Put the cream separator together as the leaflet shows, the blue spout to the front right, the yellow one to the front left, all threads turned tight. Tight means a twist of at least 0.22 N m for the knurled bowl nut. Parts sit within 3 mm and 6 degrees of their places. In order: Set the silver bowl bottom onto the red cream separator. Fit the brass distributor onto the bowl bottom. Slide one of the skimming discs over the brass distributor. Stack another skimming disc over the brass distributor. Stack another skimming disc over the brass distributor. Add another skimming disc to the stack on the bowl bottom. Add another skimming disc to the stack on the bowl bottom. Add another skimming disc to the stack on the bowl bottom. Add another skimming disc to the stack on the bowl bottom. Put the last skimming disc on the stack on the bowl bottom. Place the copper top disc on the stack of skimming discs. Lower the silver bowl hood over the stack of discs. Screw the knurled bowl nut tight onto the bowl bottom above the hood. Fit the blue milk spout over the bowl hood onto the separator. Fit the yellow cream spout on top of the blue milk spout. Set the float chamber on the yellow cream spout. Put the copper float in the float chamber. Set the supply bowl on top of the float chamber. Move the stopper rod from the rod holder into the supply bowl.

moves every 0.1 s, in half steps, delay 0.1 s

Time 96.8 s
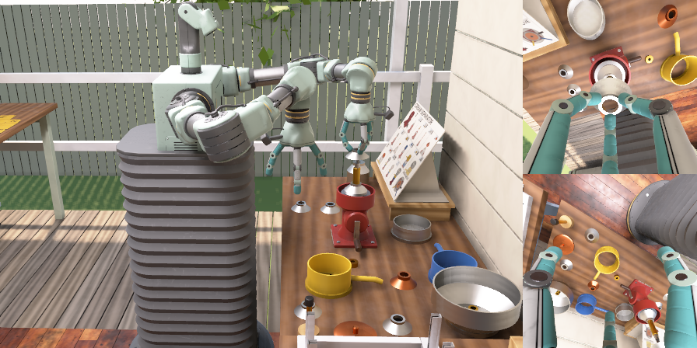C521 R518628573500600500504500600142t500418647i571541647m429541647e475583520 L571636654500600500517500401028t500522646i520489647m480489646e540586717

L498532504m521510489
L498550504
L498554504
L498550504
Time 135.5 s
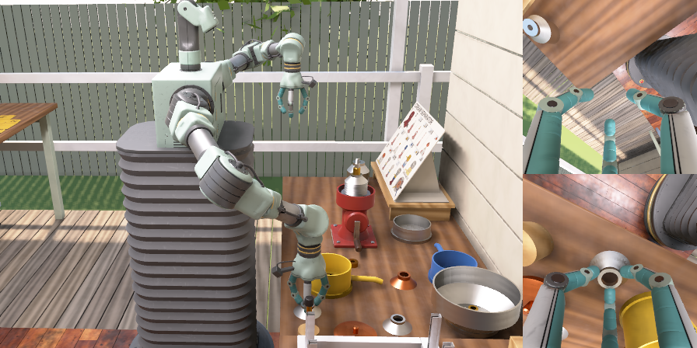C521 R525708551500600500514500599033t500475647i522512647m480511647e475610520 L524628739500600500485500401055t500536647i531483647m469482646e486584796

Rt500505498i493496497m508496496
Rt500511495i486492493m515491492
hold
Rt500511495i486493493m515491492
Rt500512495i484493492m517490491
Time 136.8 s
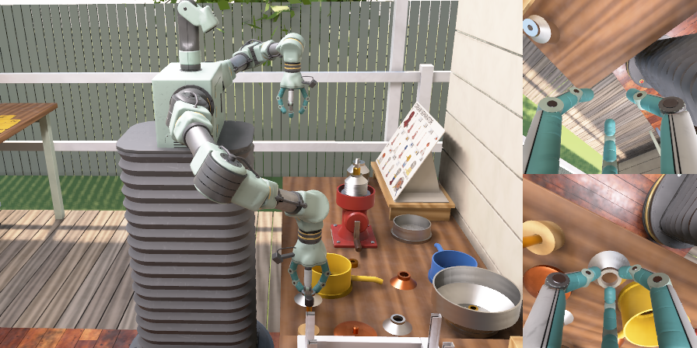C521 R525694552500600500513500599030t500476646i520511646m481511646e471603518 L524628739500600500485500401055t500536647i531483647m469482646e486584796

R514370534500494500500t500511496i485493493m516490492
R520374545500494500500t500512495i483492492m517489491
R524378556500494500500t500514494i481491490m519488489
R528386566499494502500
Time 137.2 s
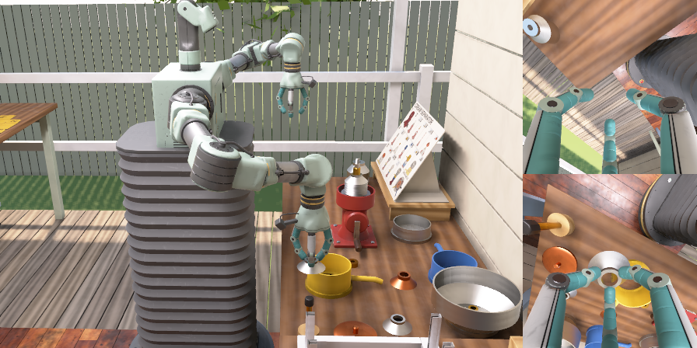C521 R528672558501600500510500600029t500477646i520511646m481511646e473597518 L524628739500600500485500401055t500536647i531483647m469482646e486584796

R531392576499494502500
R536402585500494500500
R539410593500494500500e590460545
R542420601e595456553
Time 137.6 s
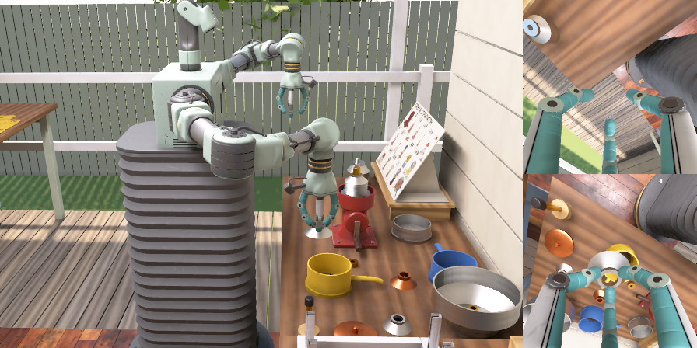C521 R534654571500600500506500600029t500477646i520511646m481511646e485591523 L524628739500600500485500401055t500536647i531483647m469482646e486585796

R544428606502496501500
R547436609502494501500t500509496i487495494m514492493
R548444612
R549452614500494500500t500509497
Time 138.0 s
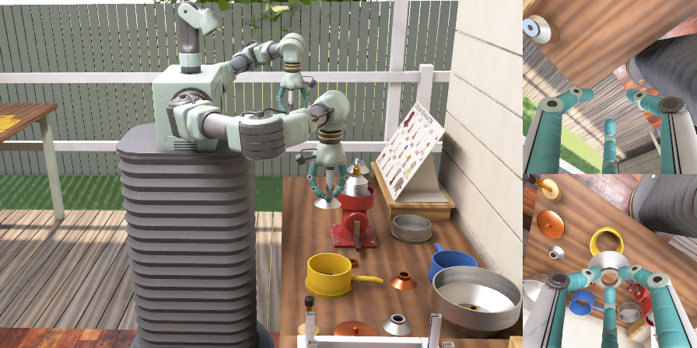C521 R542642589500600500503500600029t500477646i520511646m481511646e502585534 L524628739500600500485500401055t500536647i531483647m469482646e486585796

R550460617500494500500
R551466620501494498500
R550472622501494498500
R550476622
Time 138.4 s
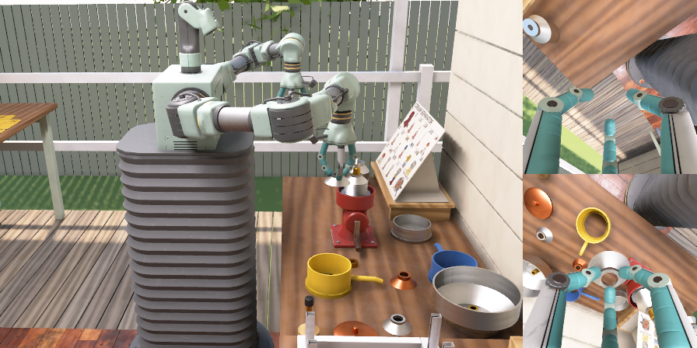C521 R551636609500600500500500600030t500477646i520512646m481511646e517580551 L524628739500600500485500401055t500536647i531483647m469482646e486585796

R550480622500494500500
R551484620501494498500
R551490620501494498500
R551494620501494498500
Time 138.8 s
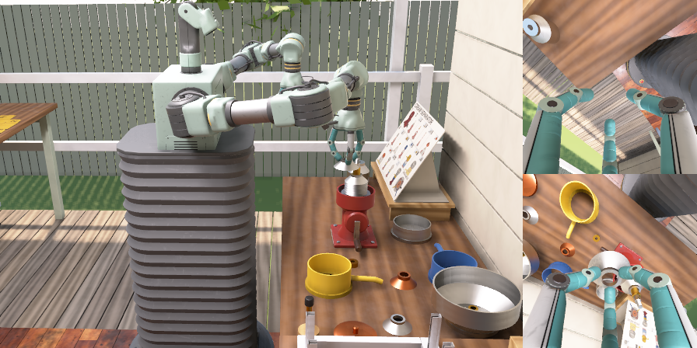C521 R560633630500600499497501600030t500477646i520512646m481511646e528578571 L524628739500600500485500401055t500536647i531483647m469482646e486585796

R552498618
R545504604501496498500
R533514580501496498500t500511496i485494493m516490492
R520518550t500512495i483493492m518489491
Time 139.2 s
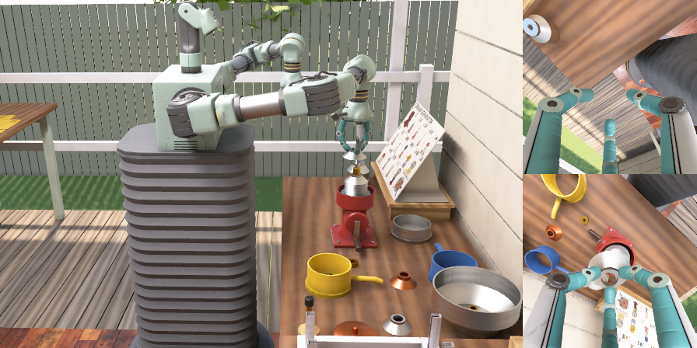C521 R569633650500600499494501600030t500477646i520512646m481511646e533578591 L524628740500600500485500401055t500536647i531483647m469482646e486585796

Rt500509496i486495494m514492493
hold
hold
Ri487494494
